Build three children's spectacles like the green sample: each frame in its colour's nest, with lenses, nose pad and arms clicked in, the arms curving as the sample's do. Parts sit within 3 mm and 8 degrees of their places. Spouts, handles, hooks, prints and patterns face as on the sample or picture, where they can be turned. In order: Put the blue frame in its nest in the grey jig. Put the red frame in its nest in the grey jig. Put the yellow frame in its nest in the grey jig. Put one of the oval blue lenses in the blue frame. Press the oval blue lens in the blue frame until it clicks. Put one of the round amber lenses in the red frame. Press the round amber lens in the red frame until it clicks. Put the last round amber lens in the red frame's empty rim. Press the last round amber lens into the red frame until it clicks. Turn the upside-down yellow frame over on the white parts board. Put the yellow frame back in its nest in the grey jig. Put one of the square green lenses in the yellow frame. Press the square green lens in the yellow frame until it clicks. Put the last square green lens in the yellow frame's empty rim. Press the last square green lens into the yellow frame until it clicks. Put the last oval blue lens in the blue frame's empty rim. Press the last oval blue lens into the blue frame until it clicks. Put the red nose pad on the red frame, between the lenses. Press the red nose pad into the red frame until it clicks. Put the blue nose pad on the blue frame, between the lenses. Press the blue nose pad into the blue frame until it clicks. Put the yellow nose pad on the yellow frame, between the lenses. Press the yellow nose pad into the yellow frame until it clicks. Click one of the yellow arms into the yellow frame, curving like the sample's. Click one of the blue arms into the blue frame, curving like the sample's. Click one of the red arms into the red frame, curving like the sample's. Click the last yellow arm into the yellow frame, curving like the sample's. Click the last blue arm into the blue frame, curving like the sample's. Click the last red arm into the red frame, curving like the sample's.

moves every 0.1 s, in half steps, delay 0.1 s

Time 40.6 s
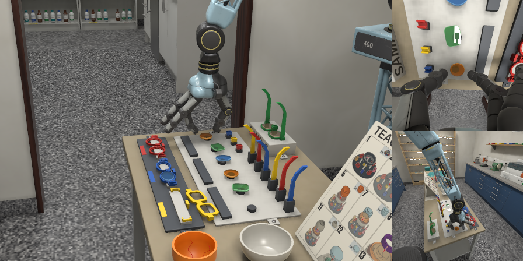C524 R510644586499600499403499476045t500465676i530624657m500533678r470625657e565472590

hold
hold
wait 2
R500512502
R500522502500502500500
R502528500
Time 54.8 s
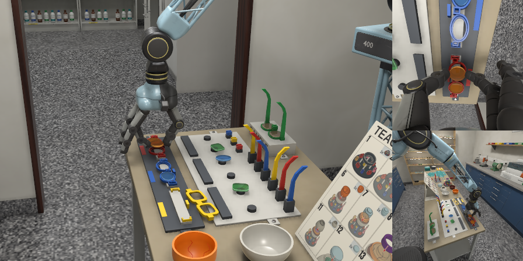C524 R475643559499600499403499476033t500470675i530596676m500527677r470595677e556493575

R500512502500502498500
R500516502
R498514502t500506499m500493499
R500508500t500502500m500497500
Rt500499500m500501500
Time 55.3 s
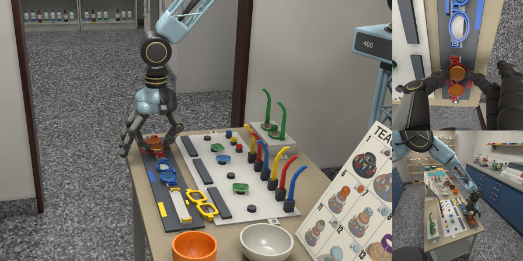C524 R475646559500600499403500477034t500470676i530596676m500527677r470595677e555495574

hold
Rt500499500
R500494500t500499500m500501500
R496484498t500497500m500502500
R480484494m500502500
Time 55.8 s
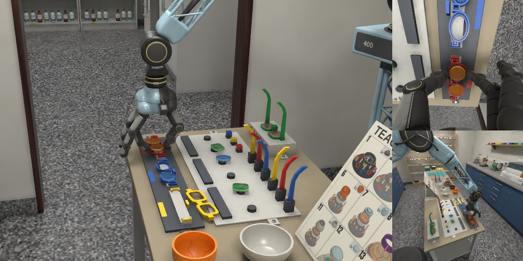C524 R475646559500600499403500477037t500468676i530596676m500529677r470595677e555495575

R464490492502500502500i500502499r500502499
R458498490i500515492m500502500r500516491
R462502490i500520487r500519489
R478510494i500520487r500519488
R490518498i500515489r500515489
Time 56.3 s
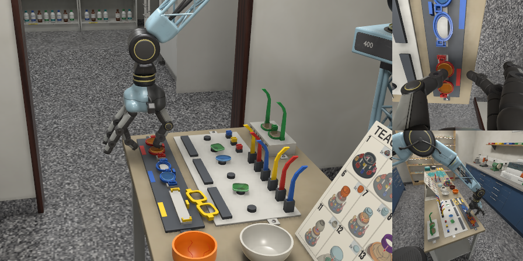C524 R466645557500600500403500477042t500466676i530614666m500532678r470612667e553501573

R500522500i500510492r500512491
R500530500
R500536500t500499501
R502540500i500504497
R502540500t500499502i500503497
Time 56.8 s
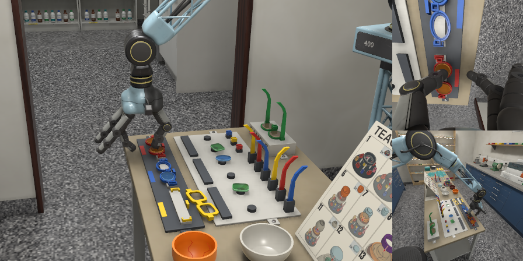C524 R466646557502600500403502477042t500466674i530621660m500532678r470624658e552504573

Ri500503497
Rt500498503i500501499
hold
R502534500t500498504
R502524500
R502512500
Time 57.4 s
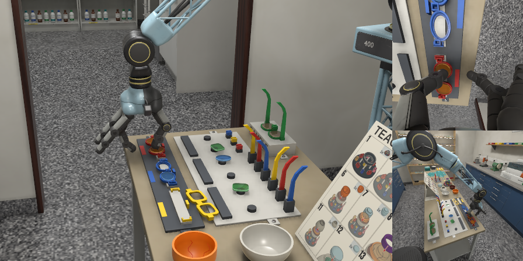C524 R466645557503600501403503477042t500466675i530624658m500532678r470624658e552504573

R502498498t500497503
R504484496500502506500t500496502m500502500e516472488
R514478480500512506500t500491501m500506500
R524480462500526504500t500491499m500509501r500501499
R536490444500538502500t500490498i500501499m500511500
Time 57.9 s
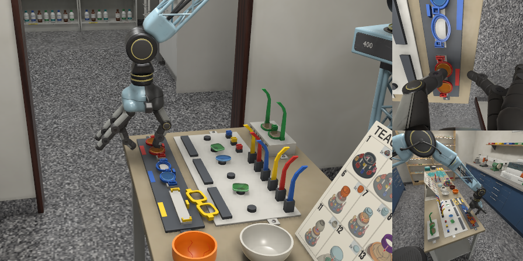C524 R467643555500600500402500480047t500463678i530624658m500534678r470624658e555500571

R542496430500546502500t500490498m500511500
R546498424500550502500t500489499m500512500
R548498422500552502500t500489499m500512500
R548500424500552500500t500488499m500512500
R546498424500552500500t500488500m500512500
